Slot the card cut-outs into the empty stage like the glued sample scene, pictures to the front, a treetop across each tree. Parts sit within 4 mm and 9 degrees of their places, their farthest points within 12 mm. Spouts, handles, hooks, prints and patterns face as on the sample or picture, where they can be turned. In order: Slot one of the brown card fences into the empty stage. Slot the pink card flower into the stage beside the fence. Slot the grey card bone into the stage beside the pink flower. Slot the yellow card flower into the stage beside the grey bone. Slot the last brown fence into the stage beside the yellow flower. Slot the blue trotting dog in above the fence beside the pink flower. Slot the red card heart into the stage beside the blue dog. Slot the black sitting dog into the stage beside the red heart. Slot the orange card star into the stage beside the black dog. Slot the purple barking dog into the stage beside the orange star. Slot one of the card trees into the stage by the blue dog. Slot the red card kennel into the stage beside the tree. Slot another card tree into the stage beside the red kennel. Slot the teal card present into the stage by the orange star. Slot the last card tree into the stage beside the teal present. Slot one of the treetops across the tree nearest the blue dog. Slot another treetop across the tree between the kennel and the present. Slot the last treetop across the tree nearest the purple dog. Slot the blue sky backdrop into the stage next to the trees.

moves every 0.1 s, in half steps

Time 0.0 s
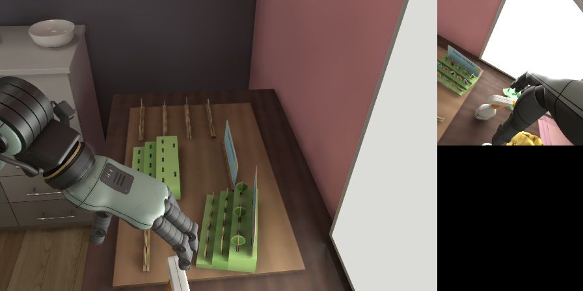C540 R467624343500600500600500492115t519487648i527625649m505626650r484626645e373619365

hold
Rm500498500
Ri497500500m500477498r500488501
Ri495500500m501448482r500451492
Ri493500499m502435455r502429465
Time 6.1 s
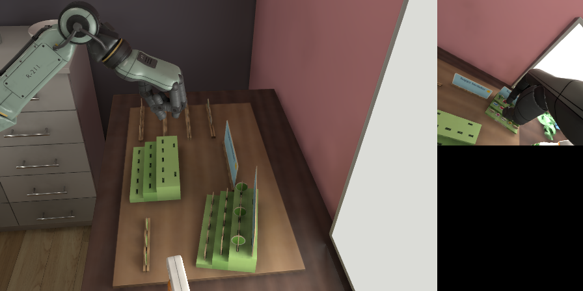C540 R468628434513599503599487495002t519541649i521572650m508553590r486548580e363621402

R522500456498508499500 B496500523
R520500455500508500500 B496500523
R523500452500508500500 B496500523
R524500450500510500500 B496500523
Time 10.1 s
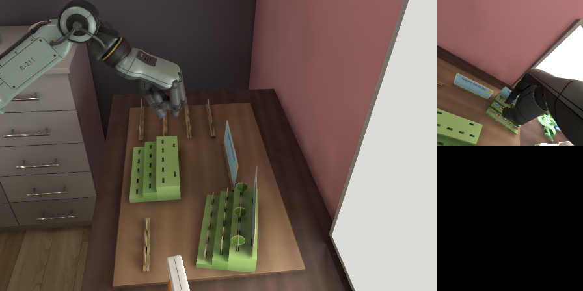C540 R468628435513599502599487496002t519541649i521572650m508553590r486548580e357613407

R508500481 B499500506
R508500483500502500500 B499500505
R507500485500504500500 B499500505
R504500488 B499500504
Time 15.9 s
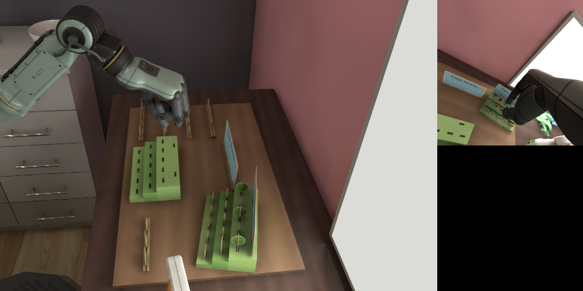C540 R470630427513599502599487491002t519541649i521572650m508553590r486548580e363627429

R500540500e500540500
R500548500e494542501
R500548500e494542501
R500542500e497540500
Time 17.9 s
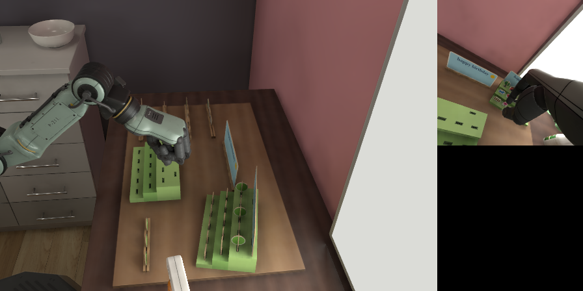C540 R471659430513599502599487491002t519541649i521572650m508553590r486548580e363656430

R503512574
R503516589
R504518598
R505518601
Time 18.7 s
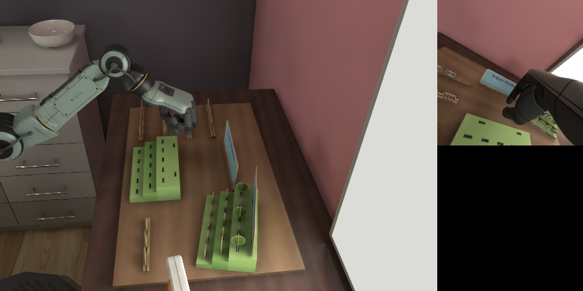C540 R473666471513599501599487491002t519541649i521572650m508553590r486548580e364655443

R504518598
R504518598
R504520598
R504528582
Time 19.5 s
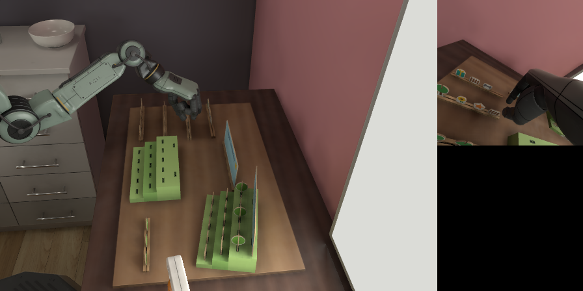C540 R475678502513599501599487492002t519541649i521572650m508553590r486548580e368651455

hold
R500500500
hold
R501502498
R501512498
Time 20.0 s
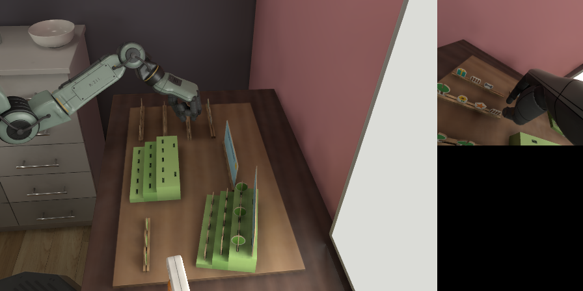C540 R475679502513599502599487492002t519541649i521572650m508553590r486548580e368651455

R502524501
R500528503
R500526503500502500500
R502516501
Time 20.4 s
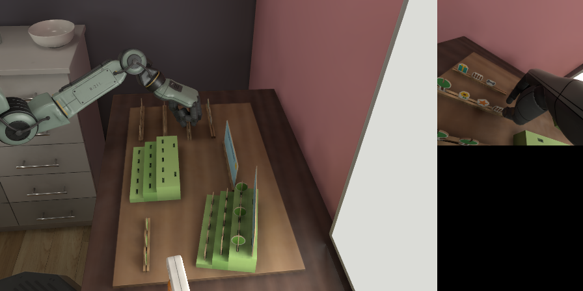C540 R475684503513599502599487491002t519541649i521572650m508553590r486548580e367651454

hold
hold
hold
R498514509t500504500i500498500
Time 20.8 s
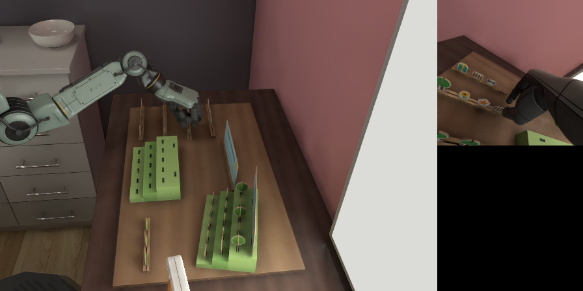C540 R475685503513599502599487491002t519541649i521572650m508553590r486548580e367651454

R498526516t500505500i500496500
R500524513t500505500
R502514504t500505500i500496500
R500508500t500504500i500496500
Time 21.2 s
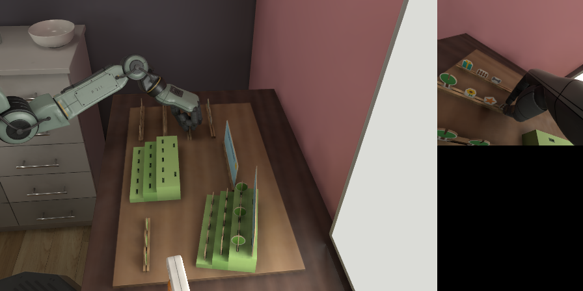C540 R475690505513599501599487491000t519546649i522567650m508552589r486548580e367651455

Rt500502500i500496500
Rt500499500i501495500
Rt501505499i501497499r500500499
Rt501510497i501493497m500500496r500500497
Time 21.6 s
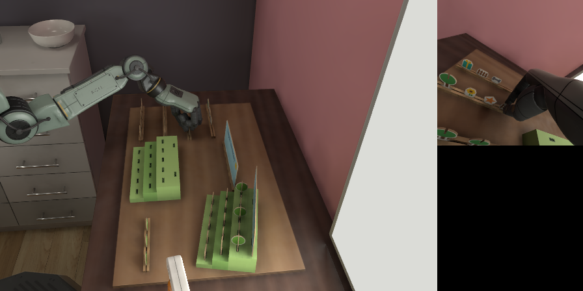C540 R475690505513599502599487491000t519547649i522564650m508552589r486548579e367651455

R500498500t502515495i502490495r500500496
R500484500t501513495
R497470498i502488496m500500496r500500497
R484458488m500500496r500500497
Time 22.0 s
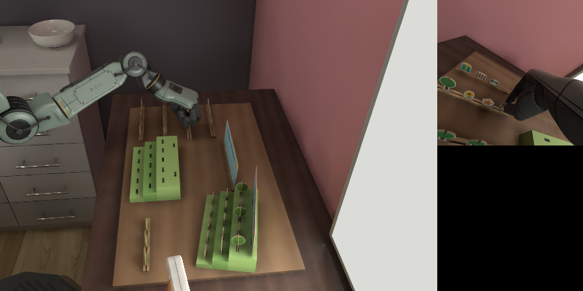C540 R474685504513599502599487491000t519550648i522565650m508553584r486548575e367651455

R467454474r500500497
R445466459m500500496r500501497
R427488444t502512496r500501497
R420498439m500500496r500501497
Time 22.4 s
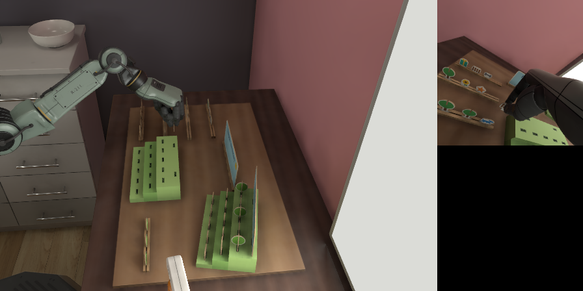C540 R461679495514599502599487491000t519549648i522564650m508553580r486549571e358655449

R420502439
R419504441m500501497r500501497
R421506442
R431512448
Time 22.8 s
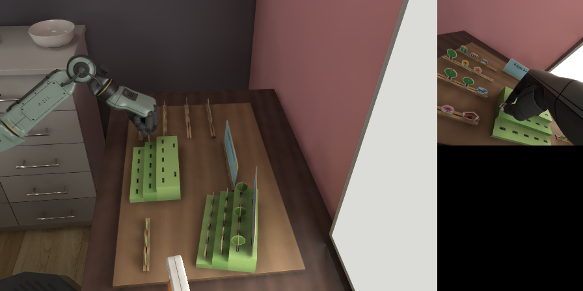C540 R444680482514599502599486491000t519549648i522564650m508554576r486550568e341660437

R444520458r500501499
R469528475
R491528493
R500518500
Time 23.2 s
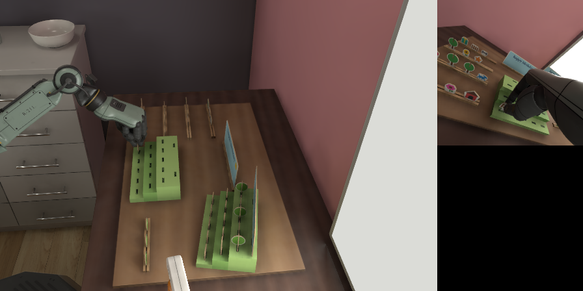C540 R438685478513599502599487491000t519549648i522564650m508554576r486551567e332660431

hold
hold
hold
hold
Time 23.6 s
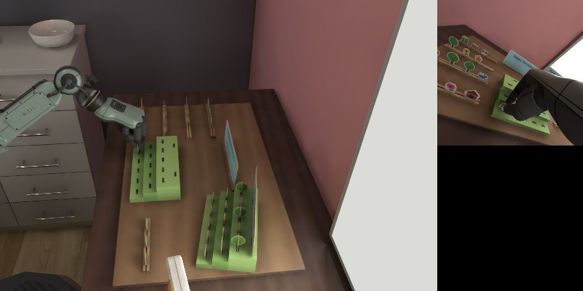C540 R438685478513599502599487491000t519549648i522564650m508554576r486551567e332660431

R499500502
R499502502500502500500
R499502502
hold
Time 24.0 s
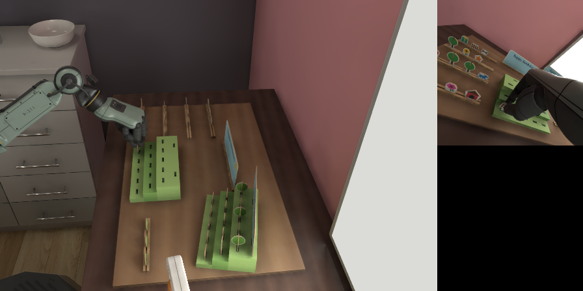C540 R438686478513599502599487490000t519549648i522564650m508554576r486551567e332660431

hold
hold
hold
R504504498
R505506497
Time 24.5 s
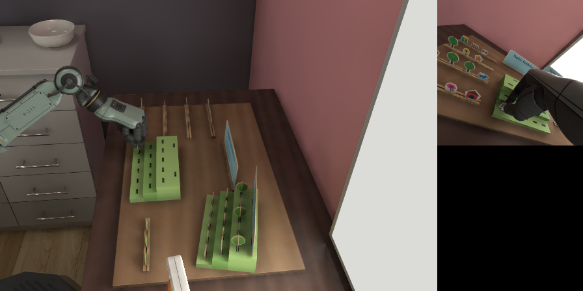C540 R438686478513599501599487490000t519549648i522564650m508554576r486551567e332660431

hold
R500502500
R500502500
hold
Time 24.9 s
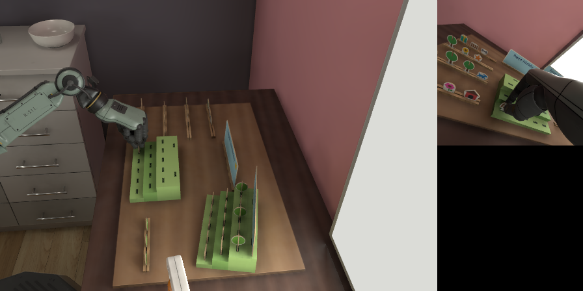C540 R439686478513599501599487490000t519549648i522564650m508554576r486551567e332660431

hold
R499498502
hold
R499498502
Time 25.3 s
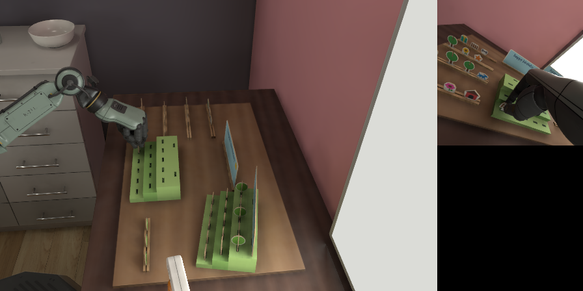C540 R439686478513599501599487490000t519549648i522564650m508554576r486551567e332660431

Rt503512496
hold
hold
hold
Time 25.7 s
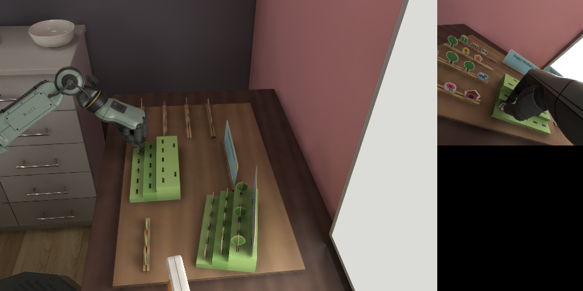C540 R438686478513599501599487490000t520549648i522564650m508554576r486551567e332660431

R501504498
R501506496
R501504496
R501502498
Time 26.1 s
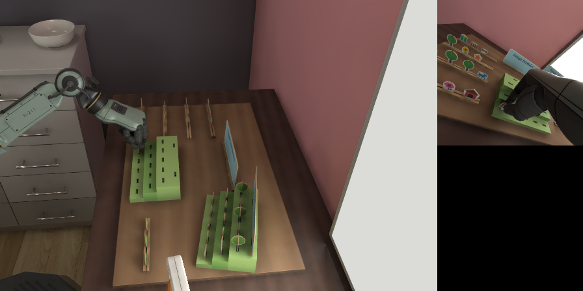C540 R439687477513599502599487490000t520549648i522564650m508554576r486551567e332660431

hold
hold
hold
R500508500
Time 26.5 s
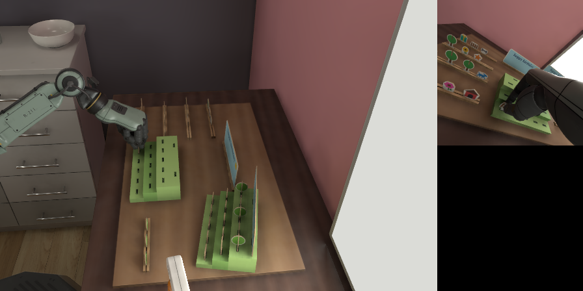C540 R439687477513599502599487490000t520549648i522564650m508554576r486551567e332660431

R498514499
hold
R500504500
hold
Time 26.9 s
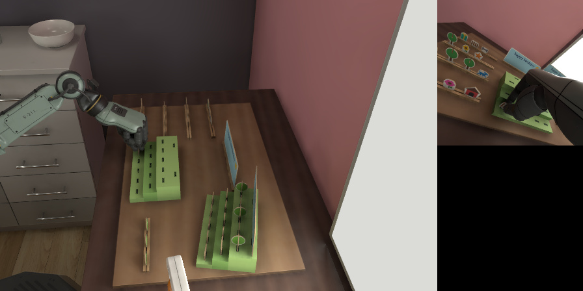C540 R439689477513599502599487490000t520549648i522564650m508554576r486551567e331660431

hold
R500502500t502509498i501491497
R500504500t501503499i501497499
Rt500499500i500501500
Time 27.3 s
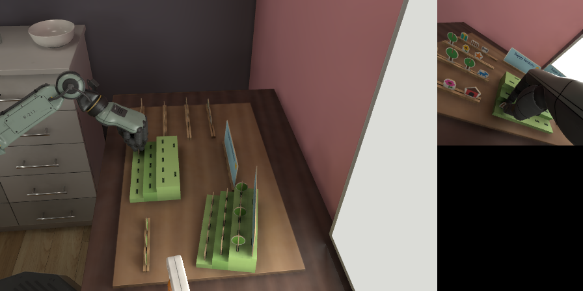C540 R439689477513599502599487490000t520548649i522565650m508554576r486551567e331660431

hold
R498502499t500499500i500501500
Ri500501500
R497498500t500497500i499503500
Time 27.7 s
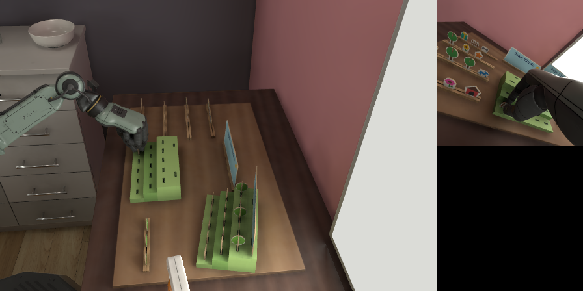C540 R438689477513599501599487490000t520547649i522566650m508554576r486551567e331660430

R496494499t500494500i499506500m500499503r500499503
R497484500i499507500m500497505r500498507
R499472504i499507500m500499509r500498509
R499462517i499503500m500501506r500498508
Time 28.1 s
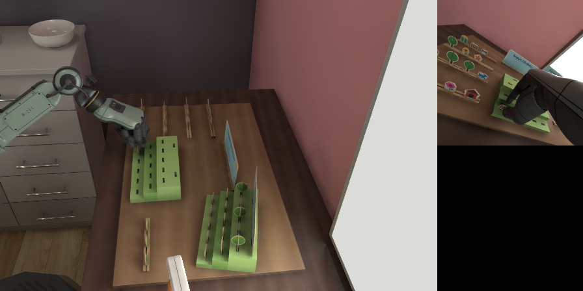C540 R438685478513599502599487490002t519541649i521574650m508552583r486549575e332660431

R497458536i500499500m500500504r500499505
R496470560m500500503r500500503
R495484583500498500500m500500503r500500502
R492496593m500500503
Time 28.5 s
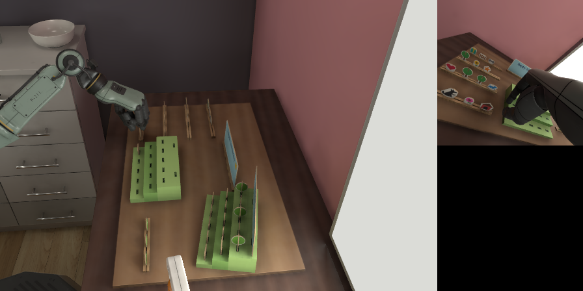C540 R437679493514599502599487491002t520541649i521572650m508552587r486548579e338660437

R494500592m500500503
R494508579m500500502
R496512563
R497518539
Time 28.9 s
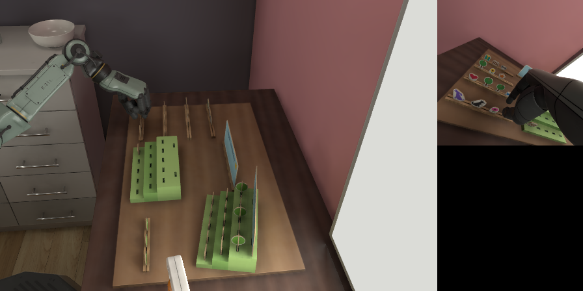C540 R436681509514599501599487491002t520541649i521572650m508552589r486548580e344659445

R499518517
R498512506
hold
hold
hold
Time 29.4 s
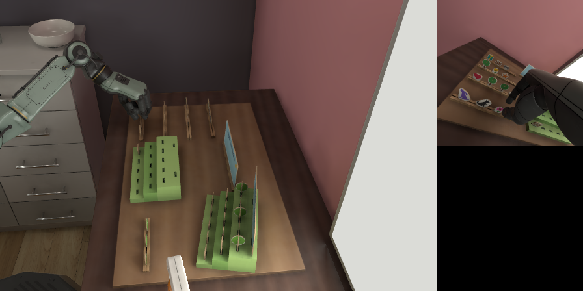C540 R435683510513599502599487491002t520541649i521572650m508552589r486548580e345659446

R499514507t500503500i500497500
R499528514t500505500i500496500
R498526512i501495500
R501516506t500505500i501495500
